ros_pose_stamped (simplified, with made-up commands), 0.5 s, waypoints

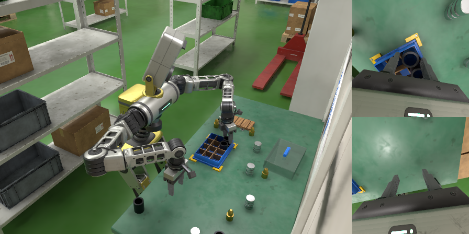R 350 -303 141, 0 0 -100, -5 -100 0, 62. L 382 204 65, 9 11 -99, 76 -65 0, 55. Base. Camera 758 -1018 1059, -41 71 -57, 86 51 1
right_pose: {position: {x: 0.3505, y: -0.3033, z: 0.1410}, orientation: {x: 1.000, y: -0.025, z: 0.001, w: 0.000}}
right_gripper: {position: 0.0617}
left_pose: {position: {x: 0.3825, y: 0.2036, z: 0.0652}, orientation: {x: -0.906, y: -0.416, z: -0.063, w: 0.030}}
left_gripper: {position: 0.0550}
base: {forward: 0.0000, left: 0.0000, turn_left: 0.000}

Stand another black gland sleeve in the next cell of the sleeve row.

right_pose: {position: {x: 0.4514, y: -0.3298, z: 0.1307}, orientation: {x: 0.986, y: -0.168, z: -0.001, w: 0.000}}
left_pose: {position: {x: 0.4154, y: 0.2625, z: 0.1376}, orientation: {x: -0.908, y: -0.417, z: -0.040, w: 0.018}}
base: {forward: -0.0001, left: 0.0000, turn_left: 0.000}
